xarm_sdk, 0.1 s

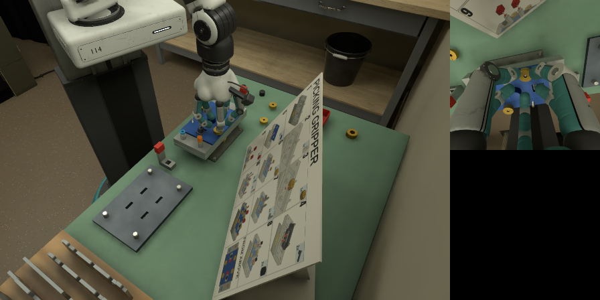R 435 131 113, -1 0 -100, -70 -71 1, 32, tips 0 -24 146, 23 -8 147, 14 19 146, -14 19 147, -23 -8 147. Base. Camera 938 -186 636, -57 38 -73, 57 82 -2
arm.set_servo_cartesian([435.4, 131.5, 112.5, 179.7, 0.2, -44.5])
arm.set_gripper_position(172)
arm.move_thumb(0.0, -23.7, 146.4)
arm.move_index(22.8, -7.8, 146.8)
arm.move_middle(14.4, 19.4, 146.3)
arm.move_ring(-14.3, 19.2, 146.8)
arm.move_little(-23.5, -7.7, 146.6)
base.move(0.0, 0.0, 0.0)

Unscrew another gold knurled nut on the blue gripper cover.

arm.set_servo_cartesian([434.5, 131.2, 109.6, 179.7, 0.2, -44.4])
arm.move_index(23.5, -7.6, 146.9)
arm.move_middle(14.4, 19.3, 146.3)
arm.move_ring(-13.8, 19.8, 146.4)
arm.move_little(-24.1, -8.2, 146.8)
